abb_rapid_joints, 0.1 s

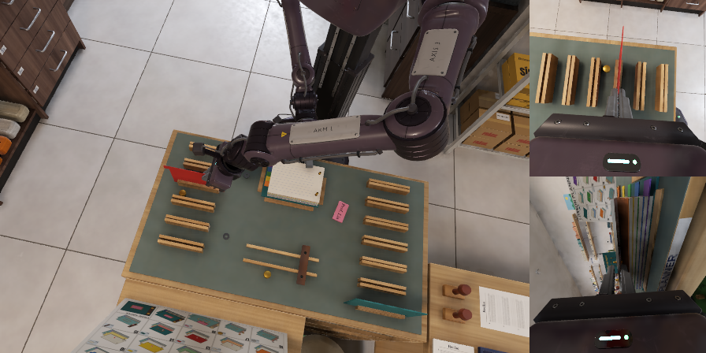R joints -22 3 -48 79 6 24 -101, 311 167 59, 74 67 -9, -8 -5 -100, 10. L joints 83 24 -117 84 -29 -4 89, 543 -6 105, 24 -44 -87, -87 -49 0, 1. Torso joints 905. Base. Camera 770 324 988, -34 -22 -91, -65 76 6
T_ROB_R: MoveAbsJ [-21.8,2.5,-48.4,78.7,6.4,24.0,-100.7], vmax, fine, tool0;
T_ROB_R: g_MoveTo 9.8;
T_ROB_L: MoveAbsJ [82.6,23.5,-117.5,84.1,-29.0,-3.6,88.7], vmax, fine, tool0;
T_ROB_L: g_MoveTo 0.6;
Set_torso [904.7];
Set_base [0.0,0.0,0.0];

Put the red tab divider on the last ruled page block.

T_ROB_R: MoveAbsJ [-22.3,3.5,-48.2,79.5,6.4,24.3,-100.4], vmax, fine, tool0;
T_ROB_R: g_MoveTo 9.9;
T_ROB_L: MoveAbsJ [83.5,24.2,-116.9,85.5,-30.0,-3.7,89.2], vmax, fine, tool0;
T_ROB_L: g_MoveTo 0.1;
